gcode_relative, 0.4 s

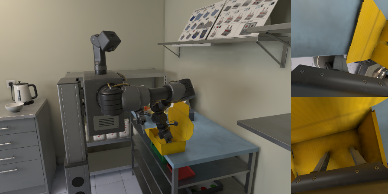R 449 -16 866, 37 -1 -93, -2 -100 0, 64. L 376 296 830, 10 -52 -85, -2 -85 52, 0. Base. Camera -37 -1055 1479, 29 92 -25, 95 -30 -1

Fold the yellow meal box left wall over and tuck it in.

T1 G91 G1 X0.0 Y0.0 Z0.0 A0.0 B0.0 C0.0 S64.2
T2 G91 G1 X-0.5 Y-19.2 Z21.2 A-8.8 B2.5 C-2.0 S0.5
